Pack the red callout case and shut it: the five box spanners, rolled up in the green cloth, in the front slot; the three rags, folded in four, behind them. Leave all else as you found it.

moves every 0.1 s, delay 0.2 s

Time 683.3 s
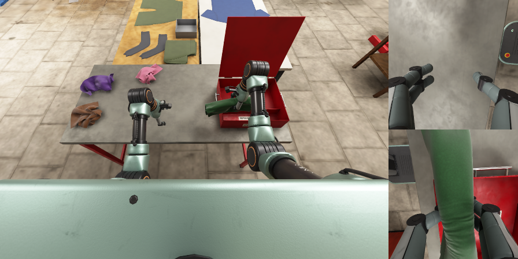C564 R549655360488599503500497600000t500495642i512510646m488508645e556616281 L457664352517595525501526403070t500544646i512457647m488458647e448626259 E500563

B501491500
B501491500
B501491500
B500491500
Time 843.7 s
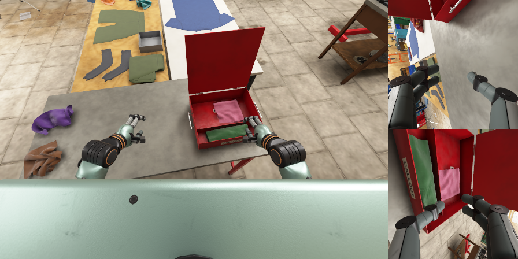C563 R558642325485564575487423563030t500476645i512523647m488523646e584617204 L438643326517564575486577437049t500534645i512468647m488467646e405616205 E500563

B488526512
B492518508
B497508504
B500505501
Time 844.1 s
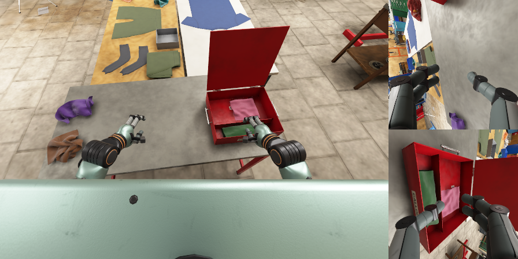C563 R558642325485564575487423563030t500476645i512523647m488523646e586617205 L438643326517564575486577437049t500534645i512468647m488467646e408616206 E500563

B500508501
L501500501 B499517501
B498525503
B497533504
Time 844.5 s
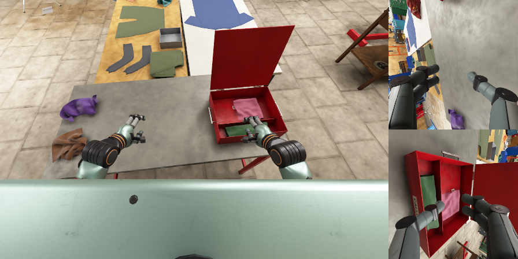C563 R557643325484564575487423563030t500476645i512523647m488523646e582617204 L437642325516564575486577437049t500534645i512468647m488467646e404616206 E500563

B497540504
B497546505
B496551506
B496557507
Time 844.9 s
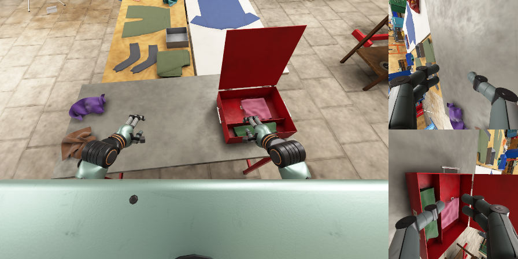C563 R557642325485564575487423563030t500476645i512523647m488523646e583617205 L437643326517564575486577437049t500534645i512468647m488467646e404616206 E500563

B496560506
B495565507
B494569508
B495569508
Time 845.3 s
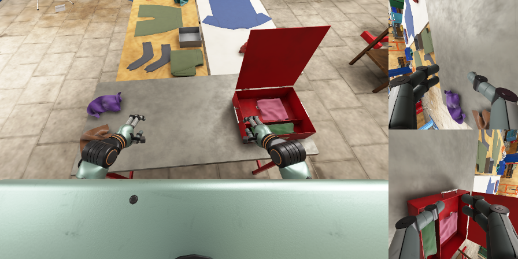C563 R557643325485564575487423563030t500476645i512523647m488523646e581617205 L437643325517564575486577437049t500534645i512468647m488467646e402616205 E500563

B495572508
B495572508
B495570508
B495568508
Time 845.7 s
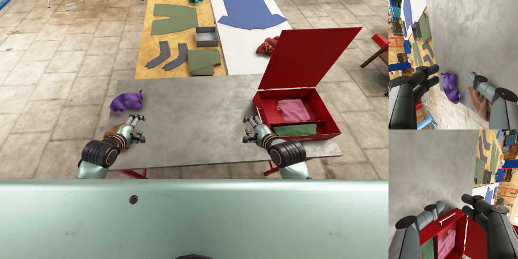C563 R558643325485564575487423563030t500476645i512523647m488523646e581617205 L438643326517564575486577437049t500534645i512468647m488467646e403616206 E500563

B495566507
B495563507
B495560507
B496555506
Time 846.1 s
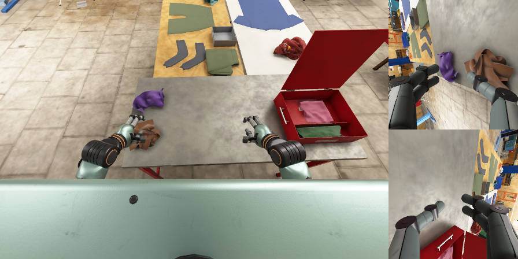C563 R558643325485564575487423563030t500476645i512523647m488523646e583617205 L438643326517564575486577437049t500534645i512468647m488467646e404616206 E500563

B497549505
B497544505
B497538505
B498531504
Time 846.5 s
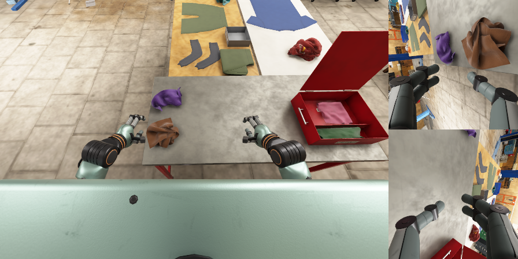C563 R558642325485564575487423563030t500476645i512523647m488523646e584617205 L438643326517564575486577437049t500534645i512468647m488467646e405616206 E500563

B499522502
B499515501
B499508501
hold
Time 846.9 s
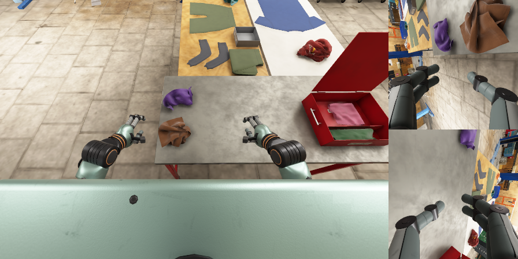C563 R558642325485564575487423563030t500476645i512523647m488523646e587617205 L438643326517564575486577437049t500534645i512468647m488467646e408616206 E500563

hold
hold
hold
hold
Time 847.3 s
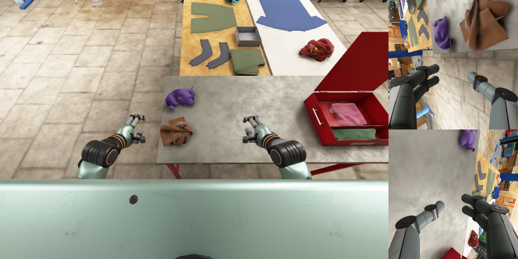C563 R558643325485564575487423563030t500476645i512523647m488523646e585617205 L437643326517564575486577437049t500534645i512468647m488467646e406616206 E500563

L502504506499500500500t500495500i500505500m500505500
L506509514497500501500t500488500i500511500m500512500
L511514523495500501500t500494499i500505499m500505499
L514518529493501502500t500498500i500502500m500502500
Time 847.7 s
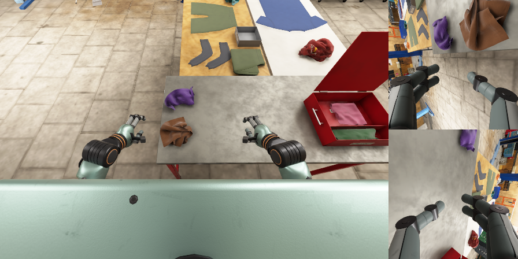C563 R558643325485564575487423563030t500476645i512523647m488523646e586617205 L439644328517565574486576436044t500531645i512470647m488470647e414620209 E500563

L515520531492501502500t500499500i500501500m500501500
L515520531492501502500t500488497i500509498m500509498
L514520531493500502500t500498500i500503500m500502500
L514520531493500501500t500496499i500503499m500503499
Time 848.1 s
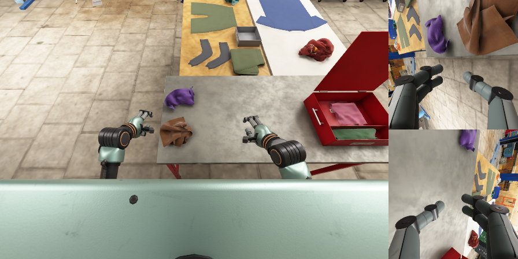C563 R558643325485564575487423563030t500476645i512523647m488523646e585617205 L444653339515573567483568429033t500525645i512475646m488475646e433628225 E500563

L514520530493501501500t500489497i500509498m500509498
L514519530493501502500t500499500i500501500m500501500
L515519531492500502500t500494498i500505499m500505499
L515520531492500502500t500508503i500495502m500496502
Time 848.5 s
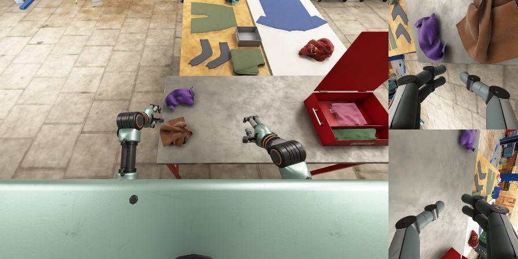C563 R558643325485564575487423563030t500476645i512523647m488523646e585617205 L450662353514580558481560422015t500515643i512483645m488483645e444629243 E500563

L514520530493501502500
L513519529493501502500
L512517526494500501500
L511515523495500501500
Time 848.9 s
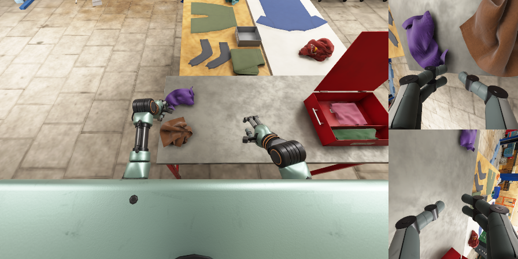C564 R558643325485564575487423563030t500476645i512523647m488523646e585617204 L457671367512587548478550416023t500521645i512480646m488480646e448625261 E500563

L507511517496500501500
L505507512497500501500
L502503505
hold
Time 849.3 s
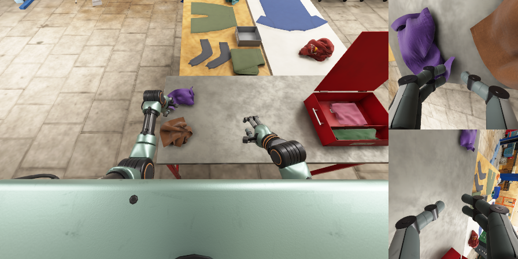C564 R558643325485564575487423563030t500476645i512523647m488523646e585617204 L461678376511590542478543412026t500522646i512479647m488480646e450620273 E500563

hold
hold
hold
hold
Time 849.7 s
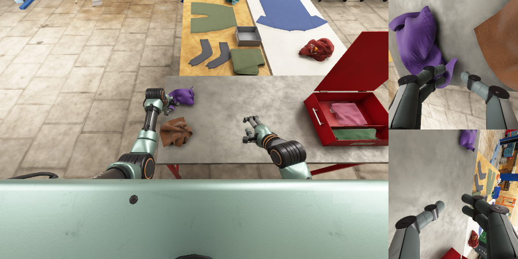C564 R558643325485564575487423563030t500476645i512523647m488523646e585617204 L462678377510591541477542412026t500522646i512479647m488480646e450620274 E500563

hold
L500498499
hold
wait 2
L499502500
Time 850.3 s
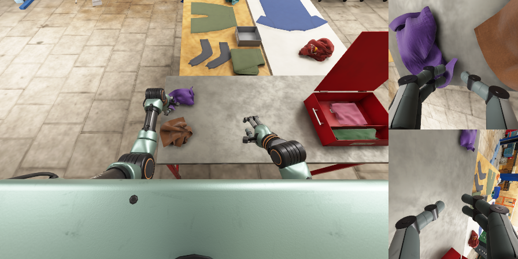C564 R558643325485564575487423563030t500476645i512523647m488523646e585617204 L462678377510591541477542412026t500522646i512479647m488480646e450620273 E500563

L500505502
L500509504
L500512505
L500513505
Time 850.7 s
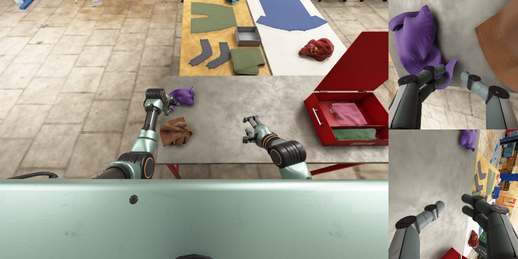C564 R558643325485564575487423563030t500476645i512523647m488523646e585617204 L462680378510591541477542412026t500522646i512479647m488480646e450619275 E500563

L500512506
L500511505
L500509504
L499506502
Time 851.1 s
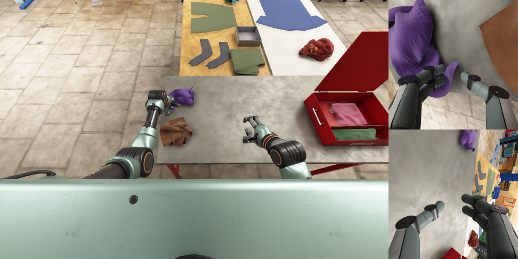C564 R558643325485564575487423563030t500476645i512523647m488523646e585617204 L462686381510591541477542412026t500522646i512479647m488480646e449617279 E500563

L499504501
hold
hold
L500499499t500499500
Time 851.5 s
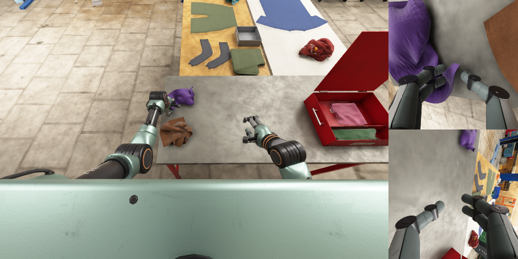C564 R558643324485564575487423563030t500476645i512523647m488523646e585617204 L462689382510591541477542412026t500522646i512479647m488480646e449616281 E500563

Lt500495498i500504499m500503499
Lt500498500i500503500m500502500
Lt500494498i500504499m500504499
Lt500499501i500502501m500502501
Lt500497499i500503499m500502499
Lt500490496i500509497m500508497
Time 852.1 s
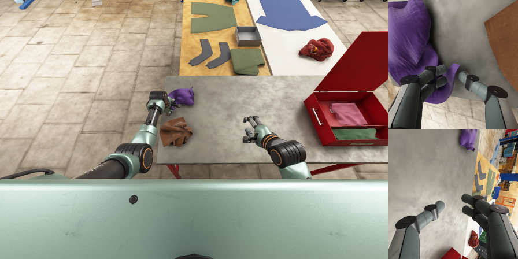C564 R558643324485564575487423563030t500476645i512523647m488523646e585617204 L462689382510591541477542412017t500517644i512483646m488483646e449616281 E500563

Lt500498499i500502499m500502499
Lt500494498i500505499m500506499
Lt500503502i500498501m500497501
Lt500497500i500503500m500502500
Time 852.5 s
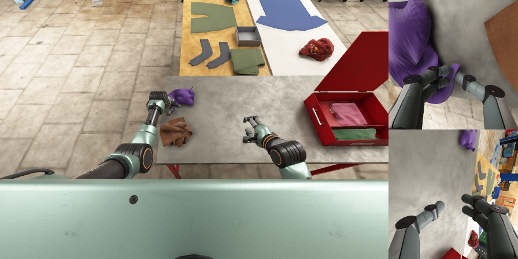C564 R558643325485564575487423563030t500476645i512523647m488523646e585617204 L462689382510591541477542412007t500512643i512488645m488487645e449616281 E500563

Lt500502502i500499501m500499501
Lt500493497i500506498m500506498
Lt500503502i500498502m500499502
Lt500499500i500501500m500500501
Lt500491497i500507498m500506498
Lt500480490i500516493m500516493
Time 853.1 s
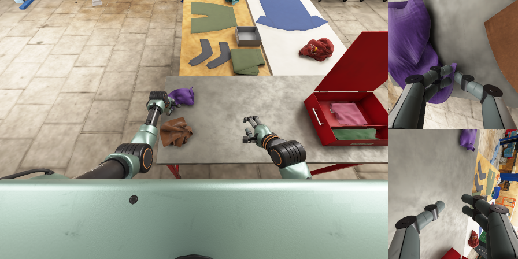C564 R558643325485564575487423563030t500476645i512523647m488523646e585617204 L462689382510591541477542412005t500511644i512489646m488488646e449616281 E500563

Lt500481490i500516493m500516493
Lt500484491
Li500514494m500513494
hold
Lt500484491
Lm500513494
hold
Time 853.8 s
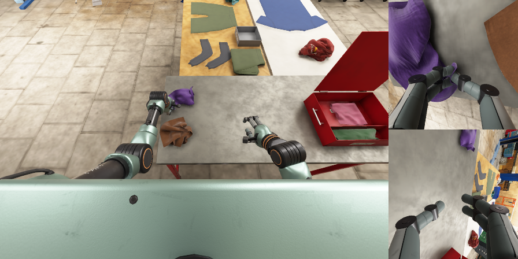C564 R558643325485564575487423563030t500476645i512523647m488523646e585617204 L462689382510591541477542412000t500504642i512494644m488494644e449616281 E500563

Li500514493
Rt500496500i500504500m500504500 L500498499m500514494
R498499501499500502500t500495500i500505500m500505500 L500490499502502499500
R497500503498500504500 L501481499504503498500
R496500505497499505500 L503470499506504498500t500483490i500515493
R494499507496499507500 L505461499508505497500
R493499508495499508500 L505458499508506496500
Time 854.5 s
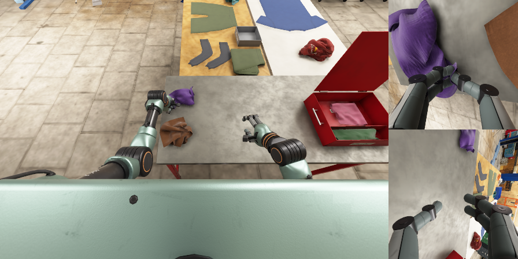C564 R557643326481566573490425565039t500471645i512527647m488528646e587617207 L463681382514588545475547416000t500504642i512495644m488494644e449619277 E500563

R493500509495499508500 L504458499508507497500
R494500509496499508500 L504462499508506497500
R493500509496499508500 L504462499509506496500
R493500508496499508500 L504465499509506496500
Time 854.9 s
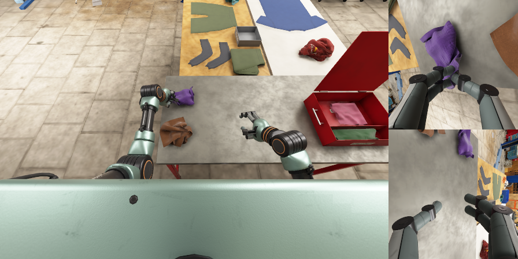C564 R554643330472568568499429570039t500471645i512527647m488528646e589619215 L466663382523581554470558425000t500504642i512495644m488494644e449622271 E500563

R493500508495499509500 L504466499508506496500
R494500508495498508500 L505469499506505496500
R494500509495498508500 L505471500505503494500
R494500509496499508500 L505473500501500491500
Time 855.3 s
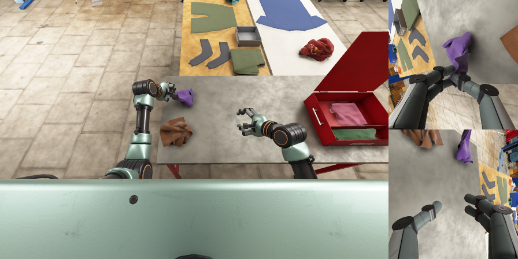C564 R551644334462568563506434575039t500471645i512527647m488528646e591620222 L468649382532573560468568435000t500504642i512495644m488495644e448623269 E500563

R493500508496499508500 L504473499497498488500
R492500508495499508500 L504473499495496487500
R493500508495499508500 L504475498495496488500
R494500508496499508500 L504474498495496488500
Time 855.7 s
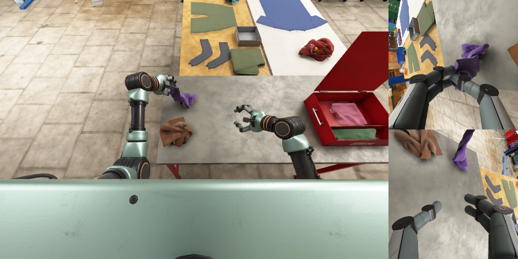C564 R548644338453567557512441580039t500471645i512527647m488528646e590622228 L470638382541569560480571432000t500504642i512495644m488495645e445622271 E500563

R494501508496499508500 L505475498495496488500
R493501508495499508500 L505475498495496488500
R493500508495499509500 L504476497496497487500
R493500508496499509500 L504477497496497487500
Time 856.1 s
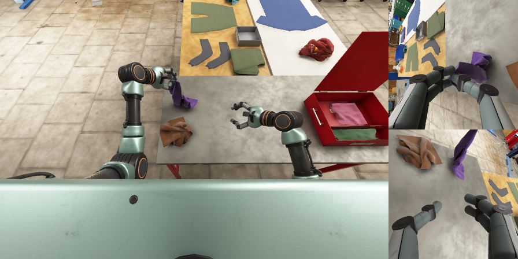C564 R545645342444565552518448584039t500471645i512527647m488528646e588623234 L473627382550565557497567426000t500504642i512495644m488495645e443620275 E500563

R493500508496499508500 L504477497495496488500
R494500509496499507500 L505477497495496488500
R494500509495499508500 L505478496495496487500
R494500508495499508500 L505479496495496488500
